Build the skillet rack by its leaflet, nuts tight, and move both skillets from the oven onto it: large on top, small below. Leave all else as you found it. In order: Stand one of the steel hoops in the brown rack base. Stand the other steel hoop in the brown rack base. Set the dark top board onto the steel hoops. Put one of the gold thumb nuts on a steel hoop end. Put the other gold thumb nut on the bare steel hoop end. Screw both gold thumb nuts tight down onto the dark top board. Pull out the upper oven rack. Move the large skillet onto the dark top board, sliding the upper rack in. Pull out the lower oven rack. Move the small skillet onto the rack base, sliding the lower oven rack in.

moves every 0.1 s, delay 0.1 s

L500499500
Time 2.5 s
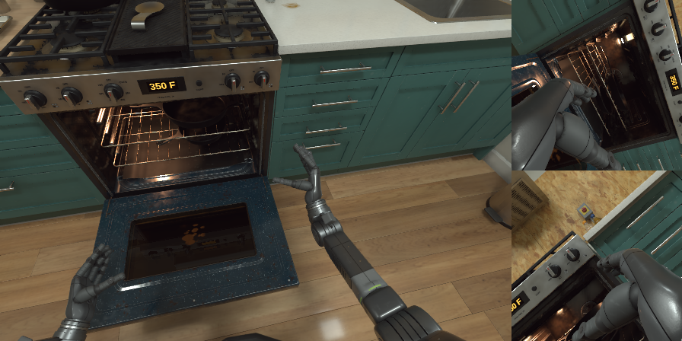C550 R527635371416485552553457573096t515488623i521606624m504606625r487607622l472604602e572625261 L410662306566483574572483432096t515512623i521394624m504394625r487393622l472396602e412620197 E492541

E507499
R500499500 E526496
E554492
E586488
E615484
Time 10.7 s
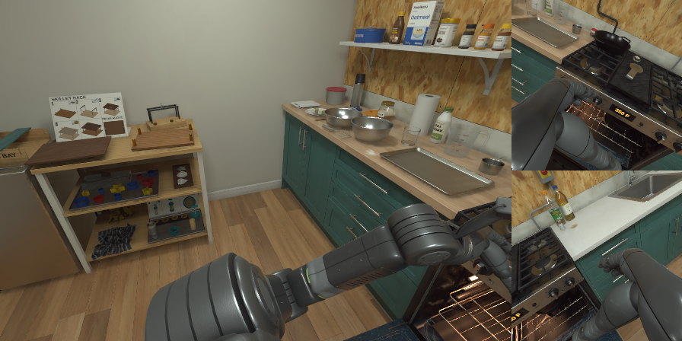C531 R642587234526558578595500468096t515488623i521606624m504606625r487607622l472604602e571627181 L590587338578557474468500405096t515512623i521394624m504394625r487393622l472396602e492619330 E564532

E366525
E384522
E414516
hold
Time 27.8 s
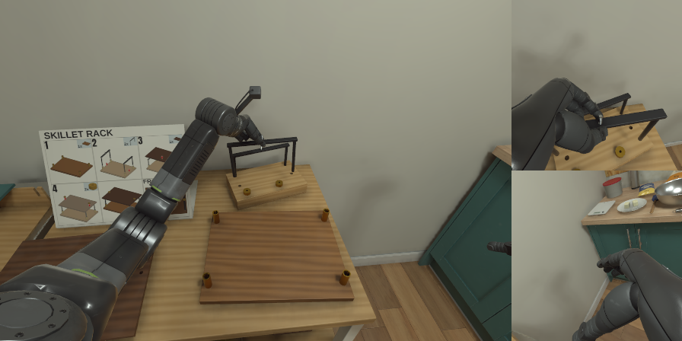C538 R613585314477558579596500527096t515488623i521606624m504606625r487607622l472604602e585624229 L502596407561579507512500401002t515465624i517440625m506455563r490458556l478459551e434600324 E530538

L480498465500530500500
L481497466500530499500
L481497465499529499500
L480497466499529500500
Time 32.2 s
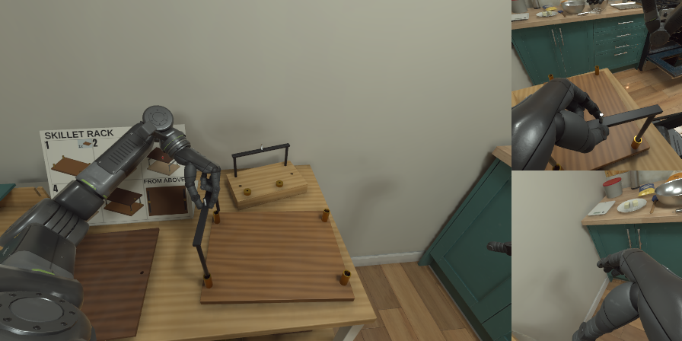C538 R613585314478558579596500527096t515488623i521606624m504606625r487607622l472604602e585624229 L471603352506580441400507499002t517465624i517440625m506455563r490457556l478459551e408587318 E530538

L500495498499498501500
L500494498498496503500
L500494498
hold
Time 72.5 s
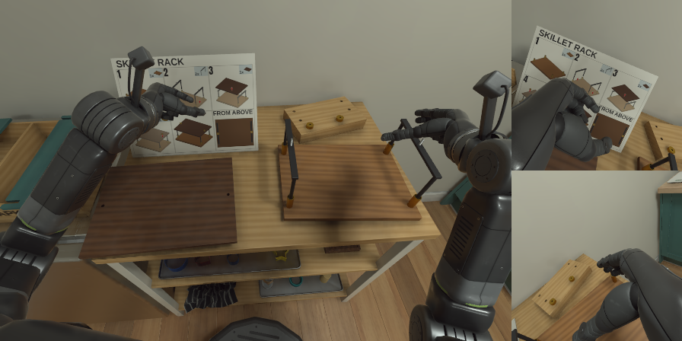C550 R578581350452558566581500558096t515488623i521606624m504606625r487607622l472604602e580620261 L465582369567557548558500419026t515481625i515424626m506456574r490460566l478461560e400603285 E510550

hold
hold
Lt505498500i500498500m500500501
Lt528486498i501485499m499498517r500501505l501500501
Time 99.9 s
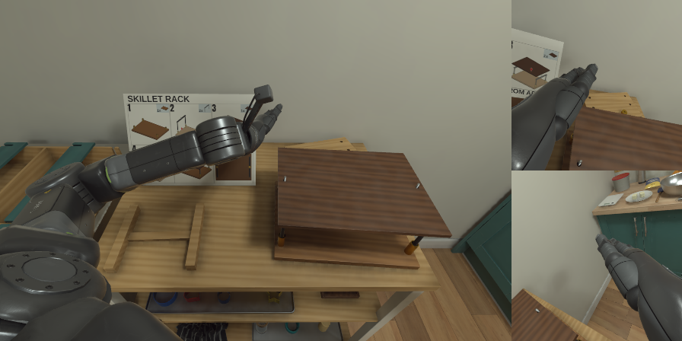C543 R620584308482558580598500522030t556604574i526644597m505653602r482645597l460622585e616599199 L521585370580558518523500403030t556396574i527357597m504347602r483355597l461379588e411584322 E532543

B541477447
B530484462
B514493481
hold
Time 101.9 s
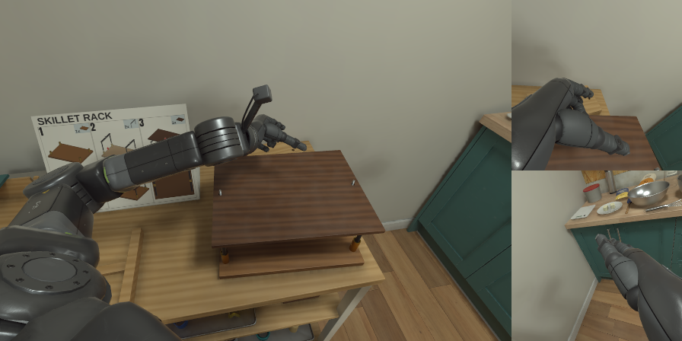C542 R618584308482557580597500522030t556604574i526644597m505653602r482645597l460622585e618599199 L520584369580557519523500403066t522506625i515394623m506456580r490460569l478462566e414583326 E532543

Lt493502499i500502500m500500495r500500497l501499494
L495503507500503502500t494493500i500507502m500500496
L488509517500507504500t495490501i500512502
L479515529501512507500t498487500i500515501
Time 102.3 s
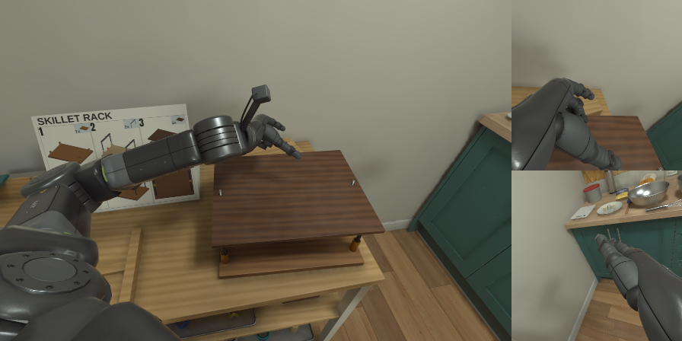C542 R618584308482557580597500522030t556604574i526644597m505653602r482645597l460622585e617599199 L517587374578561514516501401057t515502625i515403626m506456575r490460566l479461560e411581325 E532543

L473519537501515509500t499488500i499513500
L470521541501517510500t500489500i500511500
L470521542501517509500t500489500i500512500
L472523541502518510500t500488500i500512500
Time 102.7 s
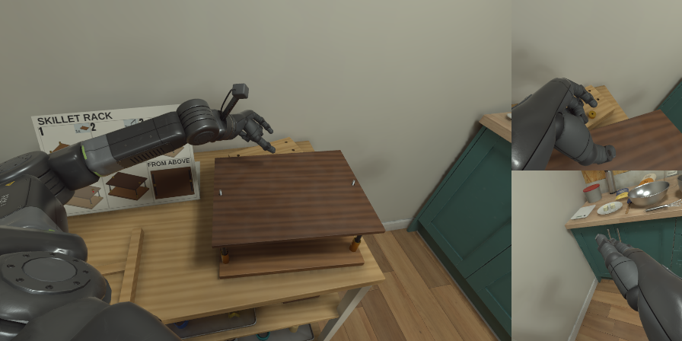C542 R618584308482557580597500522030t556604574i526644597m505653602r482645597l460622585e618599199 L507595388572569498496502400038t515490625i515417626m506456575r490460566l479461560e404572323 E532543

L473526540502519511500t500497500i500503500
L478531535503520512500t500502500i500501500
L482536531504522513500t500499500i500503500
L491543520504524513500
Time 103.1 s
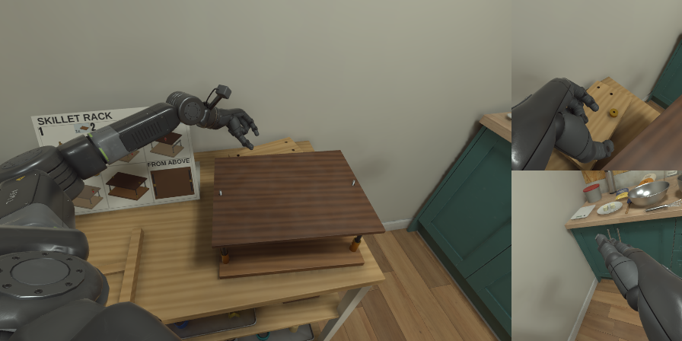C542 R618584308482557580597500522030t556604574i526644597m505653602r482645597l460622585e618599198 L496610403555582481464502407031t515486625i515424625m506456575r490460566l479461560e411575327 E532543

L499547510505524513500t500496500
L504546502506522512500t500497500i500503500
L505538499506518510500t501489498i501511498m500500498r500500498l500499498
L504523498504511507500t500498500i500501500m500500499r499500500l501500500
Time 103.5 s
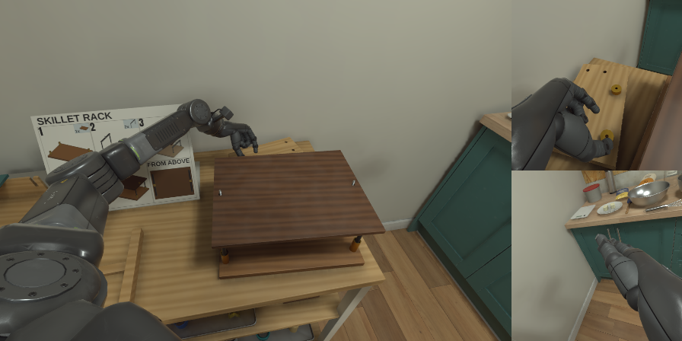C542 R618584308482557580597500522030t556604574i526644597m505653602r482645597l460622585e617599198 L496627404537589473440501420024t515481624i515428625m506457574r490460566l479461559e423582332 E532543

L502509498i500498500m500500501r500500501
L500500499501501501500i499494501m500500501r500500501l500500501
hold
hold
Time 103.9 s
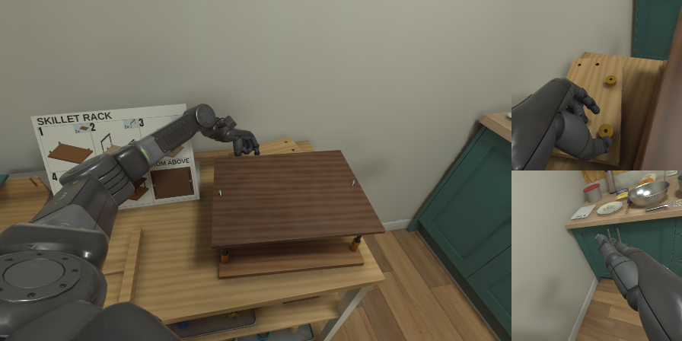C542 R618584308482557580597500522030t556604574i526644597m505653602r482645597l460622585e618599198 L496630404533591473437500423024t515481625i515426625m506457574r490460566l478461560e425583332 E532543

L500503497t500495500i500504500
L500508495t500493500i500505500
L500511495t500493500i500505500
L500511497t500494500i500505500
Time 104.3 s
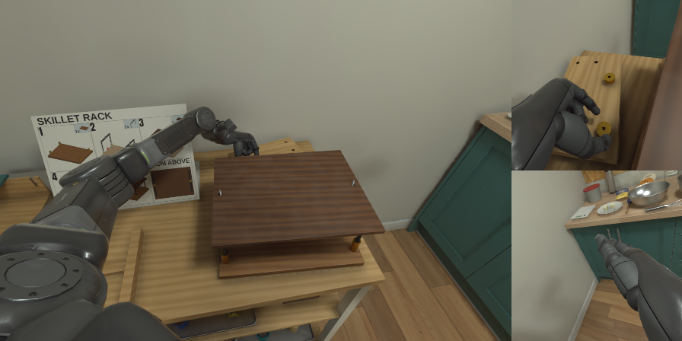C542 R618584308482557580597500522030t556604574i526644597m505653602r482645597l460622585e618599198 L496633403533591473437500422017t515475625i515430626m506457574r490460566l478461560e425584331 E532543

L500511499t500495500i500506500
L500510499t500495500i500506500
L500507499t500495500i500506500
Lt500496499i500505499
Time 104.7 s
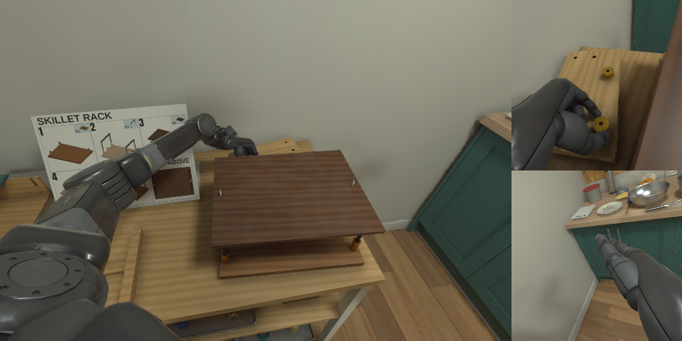C542 R618584308482557580597500522030t556604574i526644597m505653602r482645597l460622585e618599198 L496637403533591473437500422011t515471625i515434626m506457574r490460566l478461560e426586331 E532543

Lt501488496i502513496m500500498r500500498l501500498
Lt501480493i503520493m500500497r500500497
Lt502478492i504521492m500500497l501500497
L500493499t502477492i504521492m500500497r500500497
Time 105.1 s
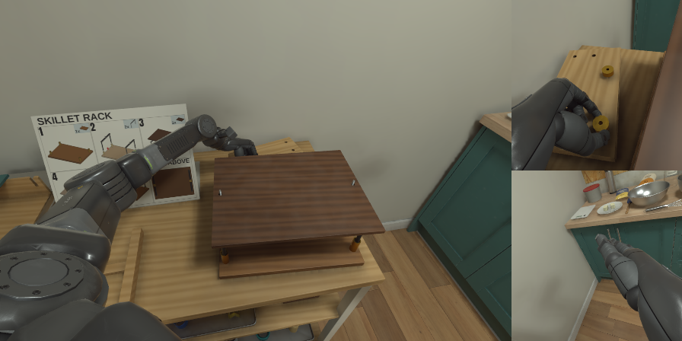C542 R618584308482557580597500522030t556604574i526644597m505653602r482645597l460622585e618599198 L496637403533591473437500422009t515470624i515436625m506456572r490460564l479461558e426586331 E532543

L500482499m500500497r500500497l501500497
L499472499m500500497
L496467497m500500497r500500497l500500498e489484503
L492460495m500500497l500500498
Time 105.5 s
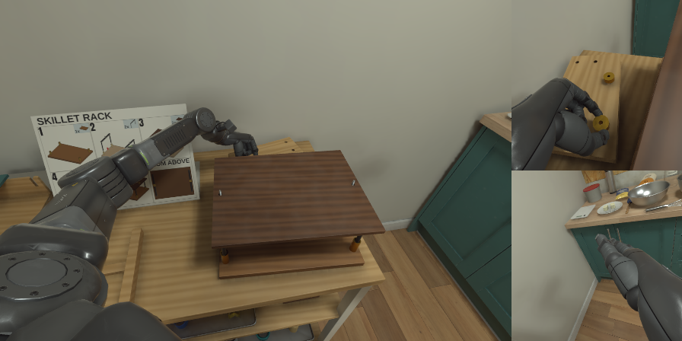C542 R618584308482557580597500522030t556604574i526644597m505653602r482645597l460622585e617599198 L496627403533591474437500422009t515470624i517436626m506456568r490460560l479461554e423582331 E532543

L486451492
L482448486m500500497r500499497l500499498
L480449479
L480456470
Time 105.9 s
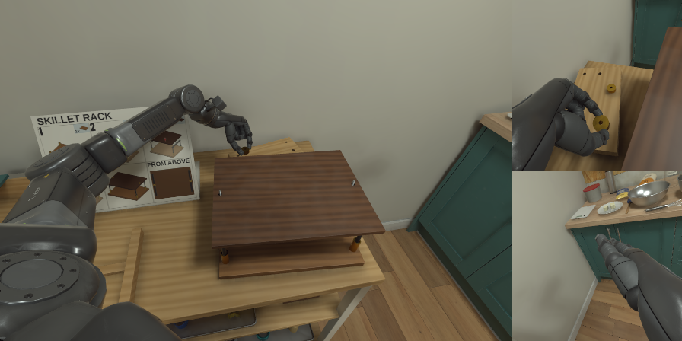C542 R618584308482557580597500522030t556604574i526644597m505653602r482645597l460622585e618599198 L489609398533591474437501422009t515470624i517436626m506456565r490459557l479460552e413574329 E532543

L480465460t504478493m500499498r499499499l500499499
L481476452
L482485447
L483491443r500498499l500499499
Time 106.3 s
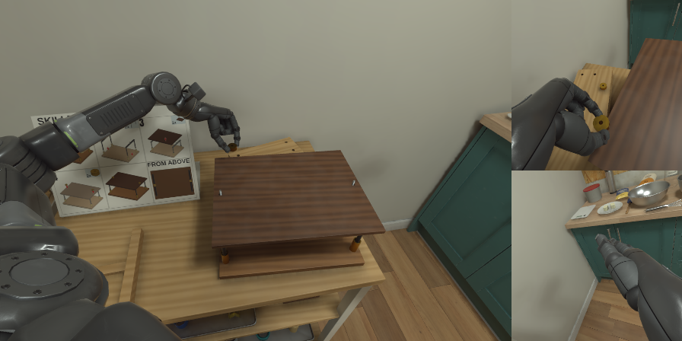C542 R618584308481557580597500522030t556604574i526644597m505653602r482645597l460622585e618599198 L482598380533591474437501422009t516470624i517436626m506455563r490458557l478459552e396562318 E532543

L484494442
L486497447e475449463
L488501456
L492508469
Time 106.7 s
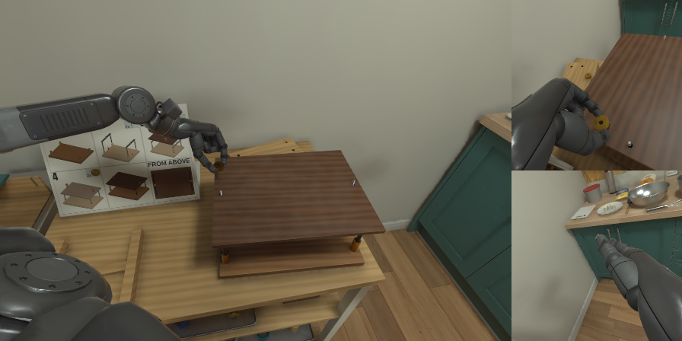C542 R618584308482557580597500522030t556604574i526644597m505653602r482645597l460622585e618599199 L476597359533591474437501422009t516470624i517436626m506455563r490457556l478458551e386542303 E532543

L496516484
L499517496
hold
L501502501
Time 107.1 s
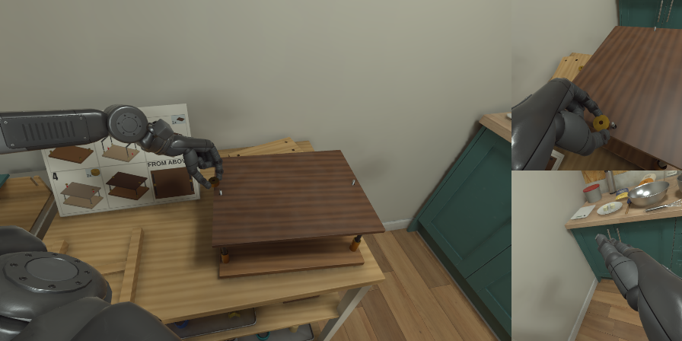C542 R618584308482557580597500522030t556604574i526644597m505653602r482645597l460622585e618599199 L474603355533591474437500422009t516470624i517436626m506455563r490457556l478458551e385539301 E532543

hold
hold
Lt504478492
hold
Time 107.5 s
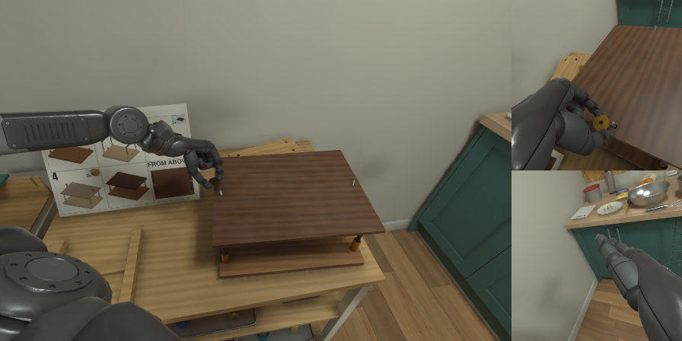C542 R618584308482557580597500522030t556604574i526644597m505653602r482645597l460622585e618599199 L474603355533591474437500422009t516470624i517436626m506455563r490457556l478458551e385539302 E532543

L501499500
L502499500
hold
L501499500
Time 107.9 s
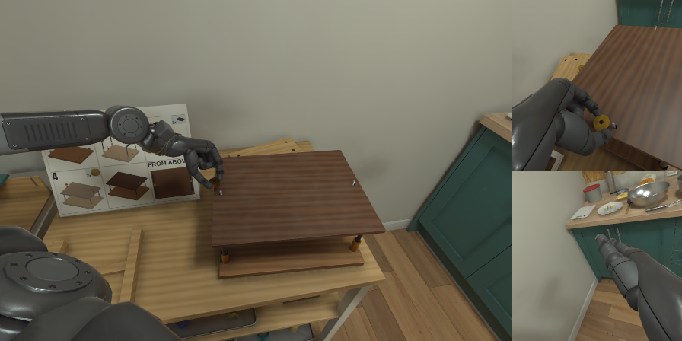C542 R618584308482557580597500522030t556604574i526644597m505653602r482645597l460622585e618599199 L475603355533591474437500422009t517470624i517436626m506455563r490457556l478458551e385539302 E532543

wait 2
L504499497500500498500
L507500494500500497500
L508500492500500496500
L507500492500500496500
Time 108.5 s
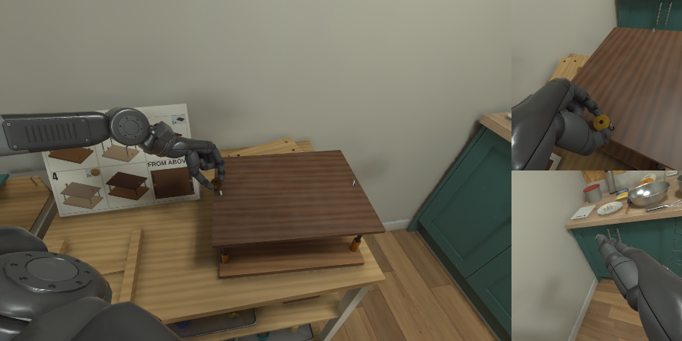C542 R618584308482557580597500522030t556604574i526644597m505653602r482645597l460622585e618599199 L477603354536590473437502423009t517470624i517436626m506455563r490457556l478458551e385539301 E532543

hold
hold
L501502500
L501504500
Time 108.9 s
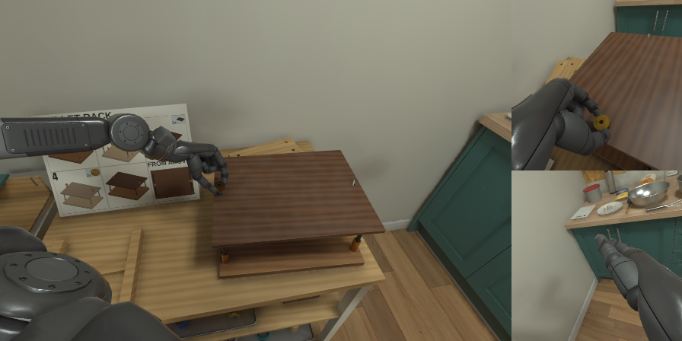C542 R618584308482557580597500522030t556604574i526644597m505653602r482645597l460622585e618599199 L478603352538588474437504422009t517470624i517436626m506455563r490457556l478458551e385539301 E532543

L501505500
L501505500
L501505499
L501505499500501500500
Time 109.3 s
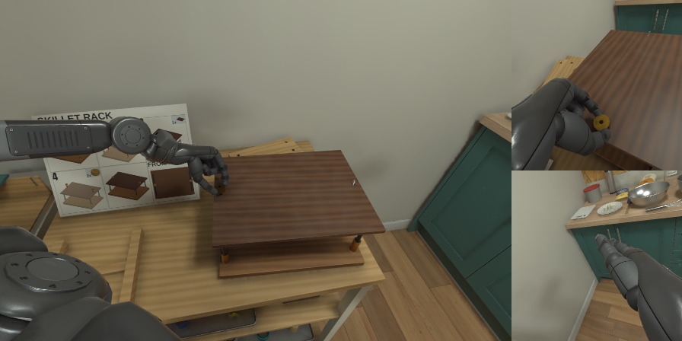C542 R618584308482557580597500522030t556604574i526644597m505653602r482645597l460622585e618599199 L478606352538588474437504422009t517470624i517436626m506455563r490457556l478458551e385540302 E532543

L501503500500507500500
L502501500500514500500
L502501500500519500500t501480493i502522492
L503501500500520500500
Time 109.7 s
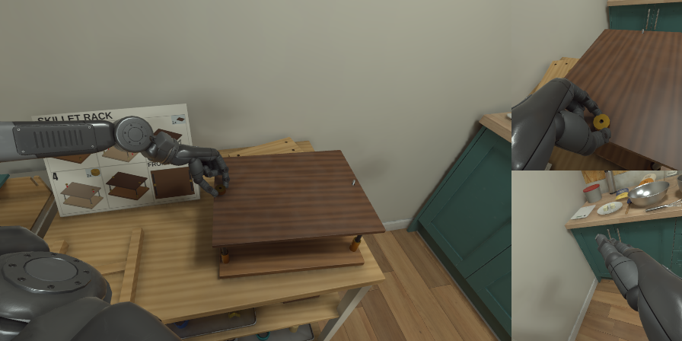C542 R618584308482557580597500522030t556604574i526644597m505653602r482645597l460622585e618599199 L478606352535589469428505431009t519469624i517435626m506455563r490457556l478458551e386544305 E532543

L503501500500521500500
L503501500500521501500
L503501499500521501500
L503501499499521500500
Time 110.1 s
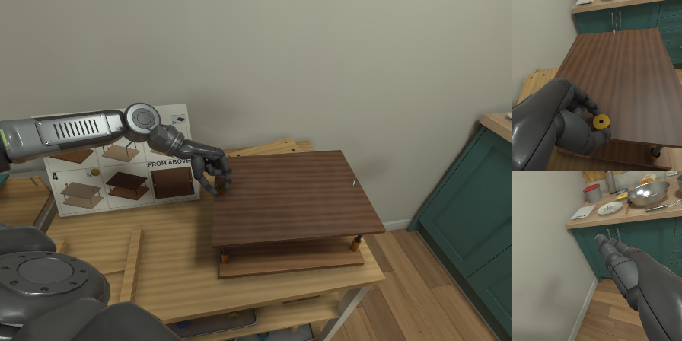C542 R618584308482557580597500522030t556604574i526644597m505653602r482645597l460622585e618599199 L478606352523589460410504457009t519469624i516435626m506455563r490457556l478458551e390553311 E532543

L503501499499521500500t499480493
L503501499500520501500
L503500498500520501500
L503500498500521500500
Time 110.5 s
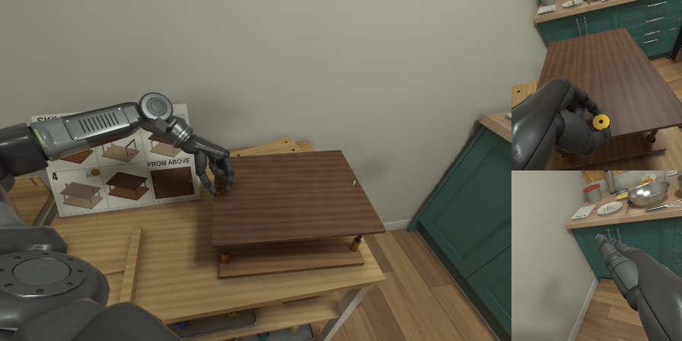C542 R618584308482557580597500522030t556604574i526644597m505653602r482645597l460622585e618599199 L479606352513589455402504480009t518469624i516435625m506455563r490457556l478458551e396561318 E532543

L503501498500521500500
L503501498500521500500
L503501498500521501500
L503501498500521501500
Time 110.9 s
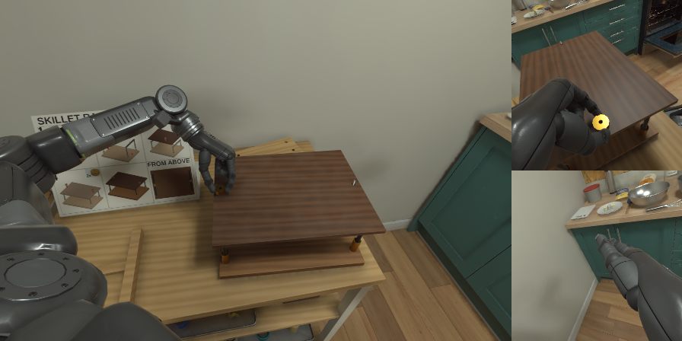C542 R618584308482557580597500522030t556604574i526644597m505653602r482645597l460622585e618599199 L479606352498589454401505512009t517470624i516436625m506455563r490457556l478458551e404567324 E532543

L503501498500521501500
L503501497500520500500
L503501497500520500500
L503500497500518500500e520503512
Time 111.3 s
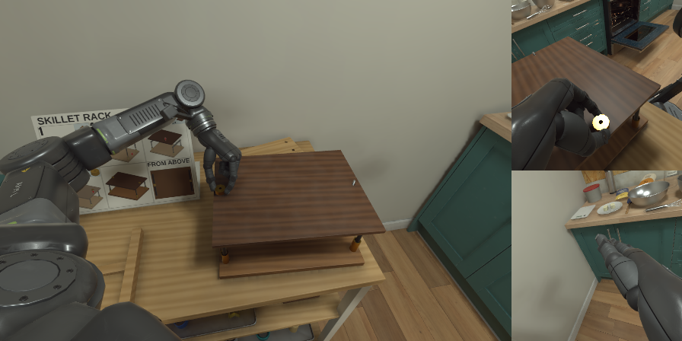C542 R618584308482557580597500522030t556604574i526644597m505653602r482645597l460622585e618599198 L479606352486589456408504539009t517470624i516436625m506455563r490457556l478458551e413571330 E532543

L502500498500512501500
hold
hold
Lt500484496i502516495
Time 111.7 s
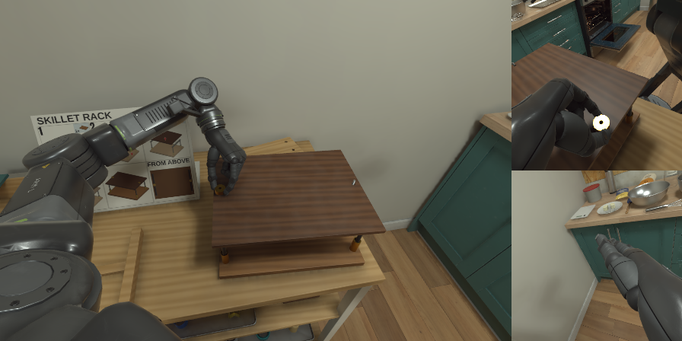C542 R618584308482557580597500522030t556604574i526644597m505653602r482645597l460622585e618599199 L480606352481589458412504548010t517471624i516436625m506455563r490457556l478458551e417571332 E532543

L500500498t500494499i501506499
L500499498t500501500i500499500
L500498498t500501500
L500496498t500501500i500498500
L500492499t500502500i500498500
L501483501500499500500t500505500i500494500m500500502r500501501l500501501
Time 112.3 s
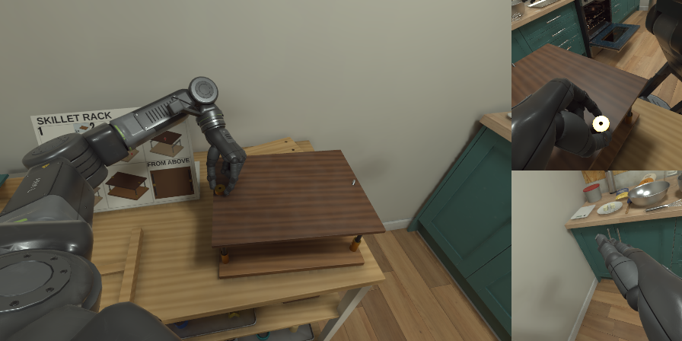C542 R618584308482557580597500522030t556604574i526644597m505653602r482645597l460622585e618599199 L480604352481588458412504548015t517474625i516434626m506455563r490457556l478458551e417571332 E532543

L505477505500496500500t499508500i500492500m500501506r500501502
L514481517501489500500t498506500i499494500r500502506l501502505
L522489529501481500500m500500506r500501504l501501503
L528495538500475501500i499499500m500500506r500503504l501501506
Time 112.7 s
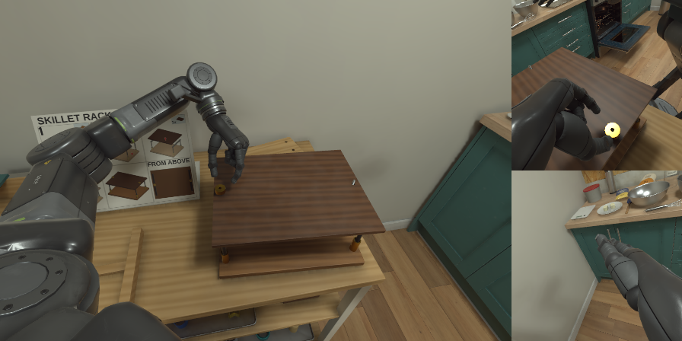C542 R618584308482557580597500522030t556604574i526644597m505653602r482645597l460622585e618599199 L485598359487589456406503535024t516480625i515427626m506456569r490459560l478460554e420569335 E532543

L531497541501473501500r500501505
L531498542501472500500l500501504e519497509
L531498541502472500500m500500502l500500502e517495508
L530500540502472501500
